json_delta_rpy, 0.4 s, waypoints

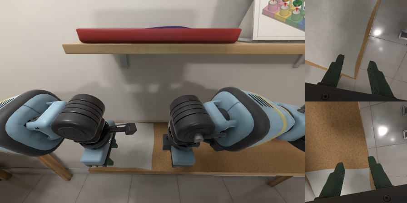R 421 -73 115, 18 0 -98, -98 0 -18, 44. L 422 139 115, 18 0 -98, -98 0 -18, 44. Base. Head 0 34. Camera 237 0 460, 82 0 -57, 0 -100 0

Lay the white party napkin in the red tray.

{"right": {"position": {"x": 104.7, "y": 85.3, "z": -57.0}, "rotation": {"roll": 0.2, "pitch": 7.7, "yaw": -0.2}, "grip": 0.39}, "left": {"position": {"x": 108.6, "y": 84.4, "z": -56.1}, "rotation": {"roll": -0.3, "pitch": 8.2, "yaw": -0.1}, "grip": 0.39}, "base": {"forward": 0.0, "left": -0.2, "turn_left": 0.0}}
